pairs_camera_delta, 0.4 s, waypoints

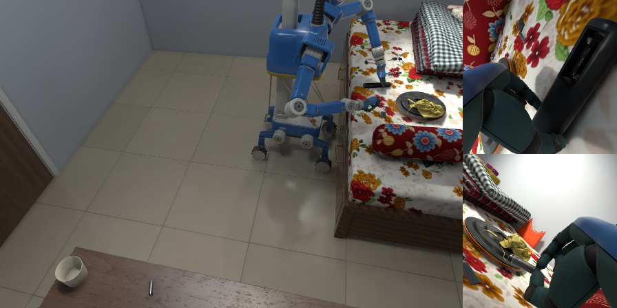R 856 -271 1955, 65 40 65, 72 -59 -36, 0, tips 17 35 106, 19 56 107, 6 45 63. L 1058 -488 2291, 44 65 62, 12 -73 68, 27, tips 18 -17 124, 14 -73 125, 6 -46 63. Base. Camera 1429, -6 -68 -73

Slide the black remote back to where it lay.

R: position x=+0 y=+0 z=+0 grip=-1 thumb thumb_x=+0 thumb_y=+4 thumb_z=-2 index index_x=+0 index_y=-4 index_z=-2 middle middle_x=+0 middle_y=+0 middle_z=+0 | L: position x=+5 y=-5 z=+9 rotation rx=+0.0 ry=+8.4 rz=+1.5 grip=-15 thumb thumb_x=-1 thumb_y=-17 thumb_z=-3 index index_x=+2 index_y=+15 index_z=-3 middle middle_x=+0 middle_y=+1 middle_z=+0
